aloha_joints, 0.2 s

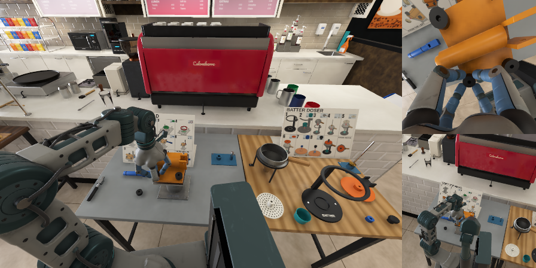R joints 23 97 -3 111 0 72 139, 60 -330 200, 0 0 -100, -20 98 0, 27, tips 0 -22 157, 23 0 157, 0 23 157, -23 0 158. Torso joints 561. Base. Head -98 39. Camera -71 78 723, -10 -77 -64, -99 13 0
[0.409, 1.688, -0.058, 1.945, -0.006, 1.252, 2.422, 0.17, 0.000, -0.022, 0.157, 0.023, 0.000, 0.157, 0.000, 0.023, 0.157, -0.023, 0.000, 0.158, 0.561, 0.000, 0.000, 0.000, -1.704, 0.689]

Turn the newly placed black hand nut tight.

[0.402, 1.696, -0.055, 1.942, -0.008, 1.253, 1.960, 0.25, 0.000, -0.030, 0.157, 0.030, 0.000, 0.157, 0.000, 0.030, 0.157, -0.031, 0.000, 0.157, 0.561, 0.000, 0.000, 0.000, -1.703, 0.689]
